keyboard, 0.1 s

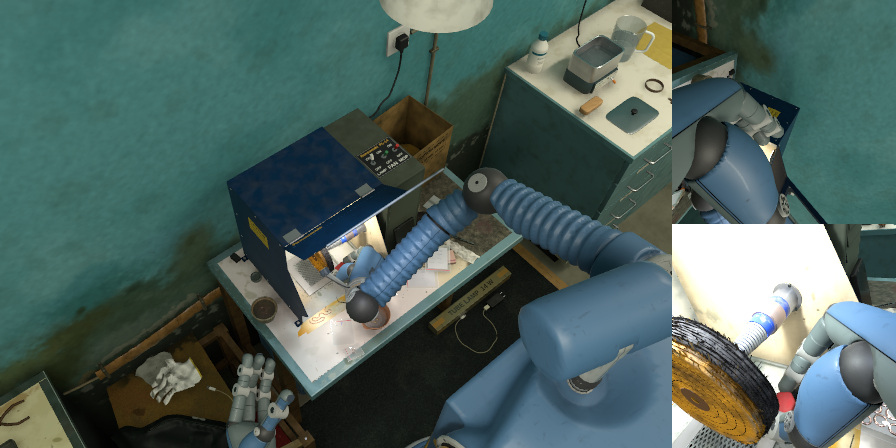R 6 1594 947, -46 79 41, 66 0 75, 14, tips 27 48 198, 29 105 199, 11 70 103, -19 67 91. L -151 1218 456, 30 -57 76, 49 -60 -64, 154, tips 27 18 196, 37 -165 199, 7 -167 200, -22 -169 194. Camera 1638, -1 82 57, 100 1 0

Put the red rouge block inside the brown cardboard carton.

R> d9 r9 s13 x13 L> x1
